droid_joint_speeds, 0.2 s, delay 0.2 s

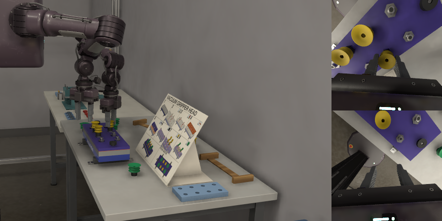R joints 88 37 -113 131 -73 -17 137, 285 -118 193, 0 0 -100, 71 -70 0, 47. L joints 78 14 -108 87 -69 -11 -62, 429 22 124, 0 0 -100, 71 71 0, 36. Torso joints 928. Base. Camera -5 -1804 640, 35 91 -23, 94 -35 4

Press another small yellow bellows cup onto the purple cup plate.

[0.00, 0.00, 0.00, -0.01, 0.00, 0.01, -0.01, 0.57, -0.02, 0.00, -0.01, -0.03, 0.02, 0.00, -0.03, 0.77, -0.001, 0.000, 0.000, 0.00]
